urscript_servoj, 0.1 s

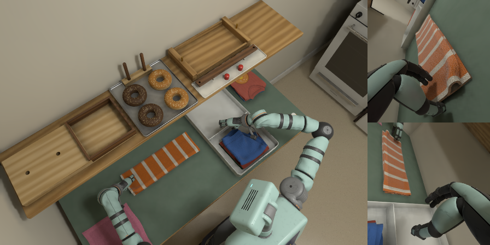R joints 79 96 -50 120 106 -52 21, 540 -244 189, 25 4 -97, 72 67 21, 50, tips 12 8 105, 18 70 106, 3 71 105. L joints 62 53 -21 61 122 -93 -49, 658 314 30, 23 -5 -97, -20 97 -10, 48, tips 12 -9 105, 18 -69 106, 4 -70 106. Torso joints 144. Base. Camera 187 306 1473, 36 -27 -89, -62 -79 -1
servoj([1.3839, 1.6683, -0.8812, 2.0927, 1.8438, -0.9158, 0.3600]) # right
rq_move(98) # right
set_thumb([0.012, 0.008, 0.105]) # right
set_index([0.018, 0.070, 0.106]) # right
set_middle([0.003, 0.071, 0.105]) # right
servoj([1.0892, 0.9286, -0.3595, 1.0620, 2.1376, -1.6187, -0.8512]) # left
rq_move(104) # left
set_thumb([0.012, -0.009, 0.105]) # left
set_index([0.018, -0.069, 0.106]) # left
set_middle([0.004, -0.070, 0.106]) # left
set_torso([0.144])
set_base([0.000, 0.000, 0.0000])

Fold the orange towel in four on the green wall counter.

servoj([1.3749, 1.6852, -0.8729, 2.0821, 1.8923, -0.9083, 0.2998]) # right
rq_move(97) # right
set_thumb([0.013, 0.008, 0.105]) # right
servoj([1.0711, 0.9187, -0.3556, 1.0585, 2.1203, -1.5990, -0.8717]) # left
rq_move(103) # left
set_middle([0.004, -0.069, 0.106]) # left
set_base([0.000, 0.000, -0.0002])
